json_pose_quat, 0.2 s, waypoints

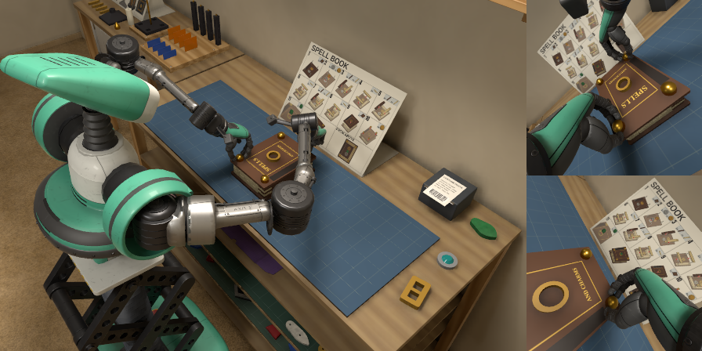R 629 -72 91, 0 -3 -100, 85 53 -1, 23, tips 16 28 124, 24 66 125, 6 67 125, -10 43 57, -22 41 51. L 453 49 92, 0 2 -100, -100 6 0, 22, tips 15 -29 124, 24 -66 125, 6 -66 125, -10 -43 56, -22 -42 51. Base. Camera -193 -859 1081, 46 56 -70, 77 -63 0
{"right": {"position": [0.629, -0.072, 0.091], "rotation": [0.008, 0.483, 0.875, -0.011], "gripper": 0.023, "thumb": [0.016, 0.028, 0.124], "index": [0.024, 0.066, 0.125], "middle": [0.006, 0.067, 0.125], "ring": [-0.010, 0.043, 0.057], "little": [-0.022, 0.041, 0.051]}, "left": {"position": [0.453, 0.049, 0.092], "rotation": [0.007, -0.685, 0.728, 0.005], "gripper": 0.022, "thumb": [0.015, -0.029, 0.124], "index": [0.024, -0.066, 0.125], "middle": [0.006, -0.066, 0.125], "ring": [-0.010, -0.043, 0.056], "little": [-0.022, -0.042, 0.051]}, "base": [0.000, 0.000, 0.000]}

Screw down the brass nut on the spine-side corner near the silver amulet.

{"right": {"position": [0.631, -0.071, 0.091], "rotation": [0.006, 0.310, 0.951, -0.004], "gripper": 0.024, "thumb": [0.016, 0.027, 0.124], "index": [0.024, 0.065, 0.125], "ring": [-0.010, 0.041, 0.060], "little": [-0.022, 0.041, 0.054]}, "left": {"position": [0.454, 0.049, 0.092], "rotation": [0.004, -0.814, 0.581, 0.010], "thumb": [0.015, -0.030, 0.124], "middle": [0.006, -0.066, 0.124]}}
